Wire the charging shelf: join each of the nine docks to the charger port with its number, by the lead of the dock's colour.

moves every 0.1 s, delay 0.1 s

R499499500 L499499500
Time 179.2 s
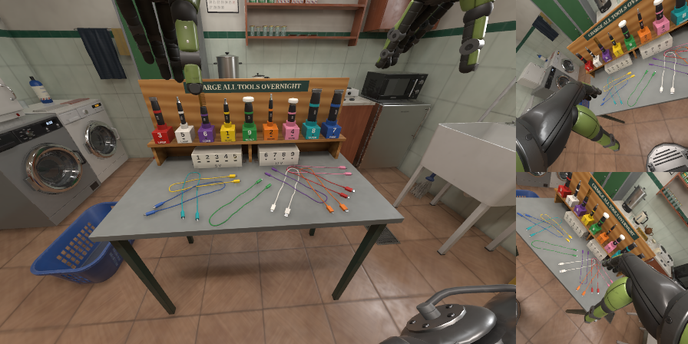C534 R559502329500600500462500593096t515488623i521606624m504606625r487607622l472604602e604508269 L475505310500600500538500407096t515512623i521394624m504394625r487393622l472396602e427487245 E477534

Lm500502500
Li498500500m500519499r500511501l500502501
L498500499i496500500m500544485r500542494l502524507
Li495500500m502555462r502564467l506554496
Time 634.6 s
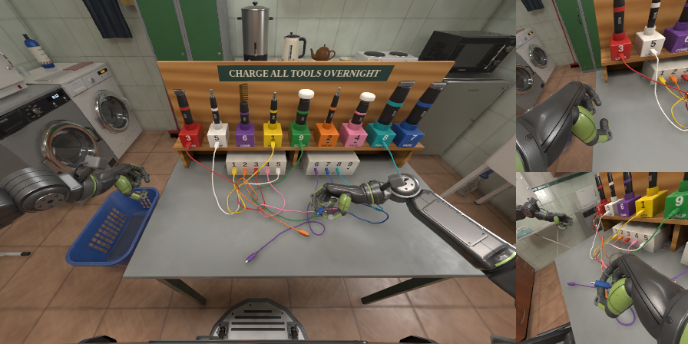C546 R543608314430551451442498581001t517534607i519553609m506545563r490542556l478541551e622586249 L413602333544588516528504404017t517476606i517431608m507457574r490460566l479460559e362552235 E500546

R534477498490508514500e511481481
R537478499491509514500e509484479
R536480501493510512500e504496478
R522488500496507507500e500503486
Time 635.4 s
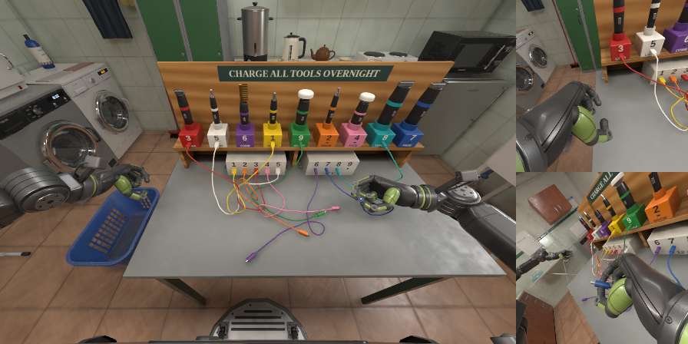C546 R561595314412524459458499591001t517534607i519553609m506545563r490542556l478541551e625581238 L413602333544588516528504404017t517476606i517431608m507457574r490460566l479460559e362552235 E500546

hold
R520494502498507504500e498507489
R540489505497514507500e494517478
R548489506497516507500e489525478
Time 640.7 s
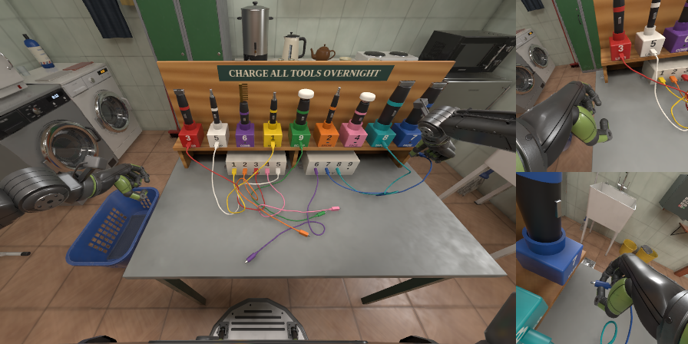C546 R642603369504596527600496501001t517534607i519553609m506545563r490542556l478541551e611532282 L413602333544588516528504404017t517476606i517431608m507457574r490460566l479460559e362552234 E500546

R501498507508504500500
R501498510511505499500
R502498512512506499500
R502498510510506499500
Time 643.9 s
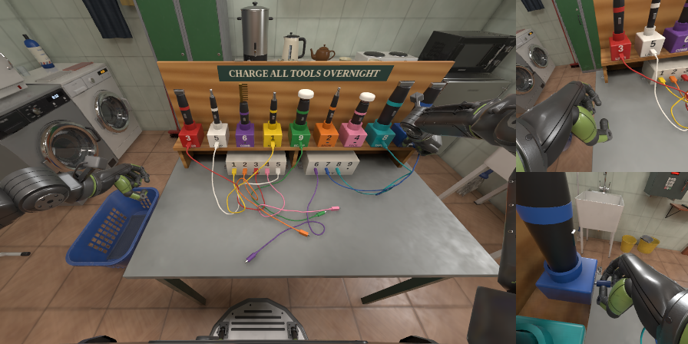C546 R644602383513587548598495482000t514537605i518556608m506545563r490543556l478541551e595531297 L413602333544588516528504404017t517476606i517431608m507457574r490460566l479460559e362552235 E500546

hold
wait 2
Rt508524482i508470475m500500501r500500501
Rt506514493i504484488m500498504r500500503l500500502
Rt505498500i500502497m500498509r500496506l501497505
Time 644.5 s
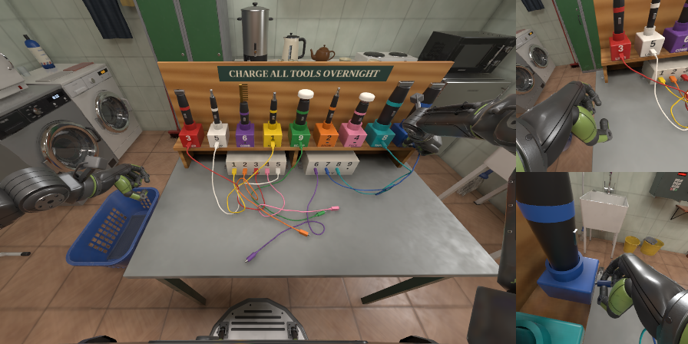C546 R644603383512587548599495485000t513537605i518556608m506545563r490543556l478542551e595531297 L413602333544588516528504404017t517476606i517431608m507457574r490460566l479460559e362552235 E500546

Rt504491503i499510499m500499506r500497508l500498504
Rt505490503i499511499m500500505r500498507l500499503
Rt503491502i499509501m500500503r500500505l500500502
Rt503494501i500503501m500500505r500500502
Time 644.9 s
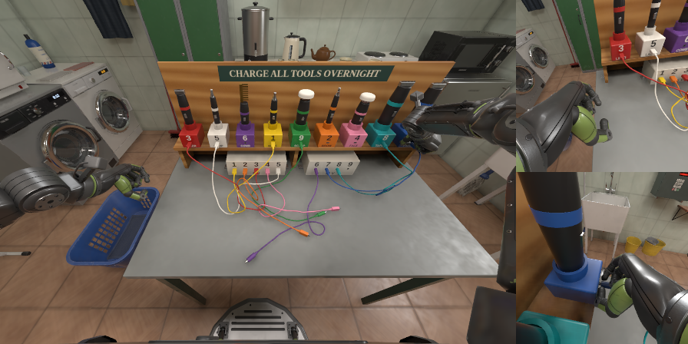C546 R644602384512587549599495486009t516530606i518566607m506543570r490540565l478539556e595531296 L413602333544588516528504404017t517476606i517431608m507457574r490460566l479460559e362552235 E500546

Ri500499500l501500502
hold
Rt504497501l500500502
hold
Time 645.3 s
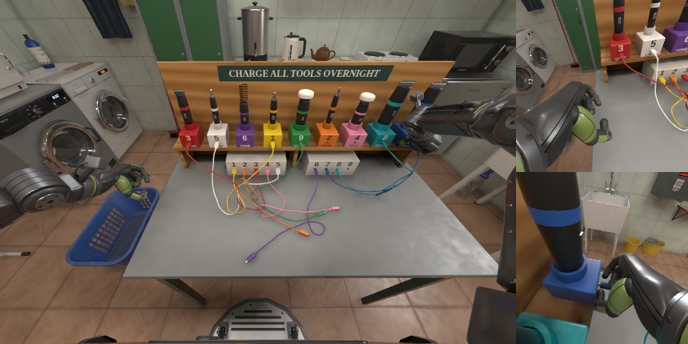C546 R644602384511587549599495486013t516527606i517566607m506543574r490540566l479539559e595531297 L413602333544588516528504404017t517476606i517431608m507457574r490460566l479460559e362552235 E500546

Rt504498501
R498500496
R498500490m500501501e508494492
R498500485e513493488
R499500485t499501500e511493488
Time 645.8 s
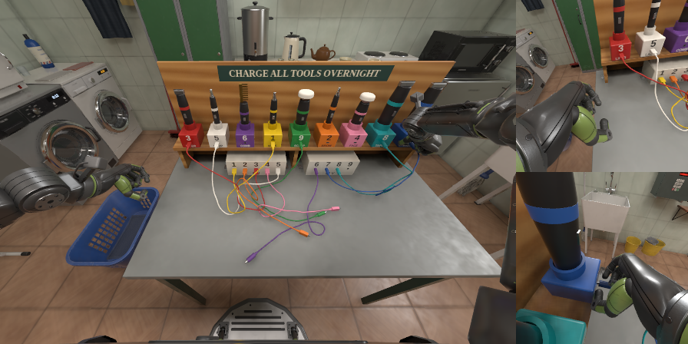C546 R643602381511587549599495486014t520526607i517566607m506544575r490540566l478539559e598528293 L413602333544588516528504404017t517476606i517431608m507457574r490460566l479460559e362552234 E500546

R500499489t498502499e506495493
Rm500500499e503499497
hold
Rt499501500
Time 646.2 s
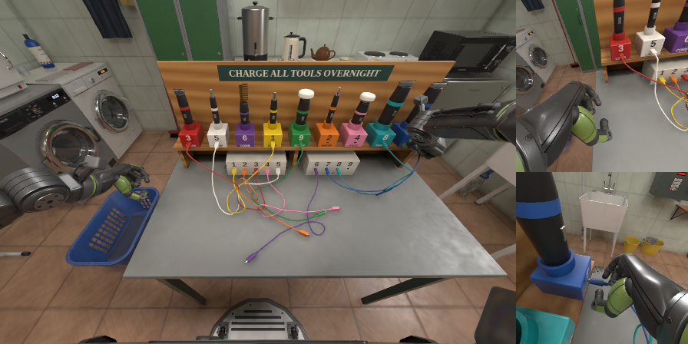C546 R643602378511587549599495486013t518527606i517566607m506544575r490540566l478539559e599527291 L413602333544588516528504404017t517476606i517431608m507457574r490460566l479460559e362552234 E500546

Rt499505500i500495500
hold
Rt500504500
Ri500495500
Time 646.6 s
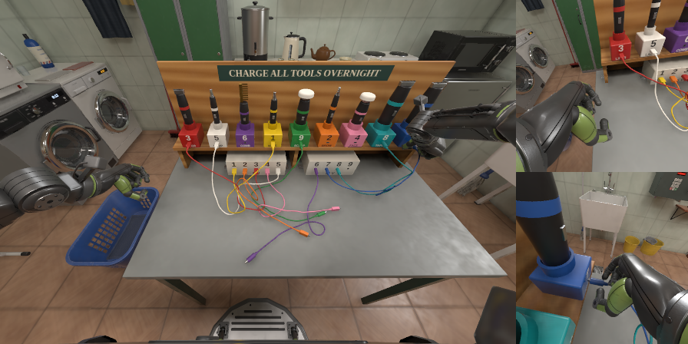C546 R643602378511587549599495486007t517531606i518562608m506544574r490540566l478539559e600527291 L413602333544588516528504404017t517476606i517431608m507457574r490460566l479460559e362552234 E500546

Rt500501500
Rt500502500i501495500
Rt500503500i500501500
Rt500503500i500501500
